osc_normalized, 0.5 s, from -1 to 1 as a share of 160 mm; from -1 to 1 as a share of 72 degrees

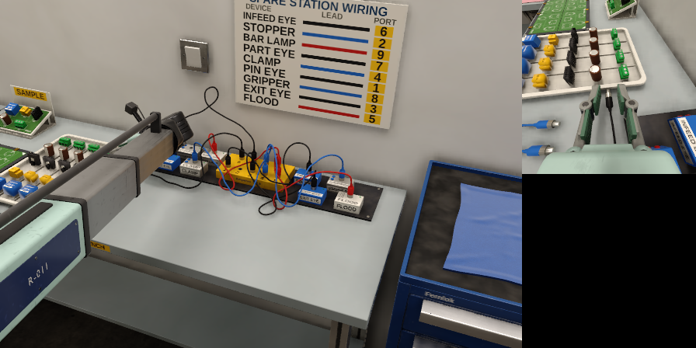R 886 370 58, 7 86 -50, 100 -8 0, 28. Base. Camera -130 -475 753, 79 33 -52, 39 -92 1

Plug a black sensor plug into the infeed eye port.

[-0.006, -0.003, -0.191, 0.001, 0.007, 0.009, 0.43, 0.000, 0.000, 0.000]
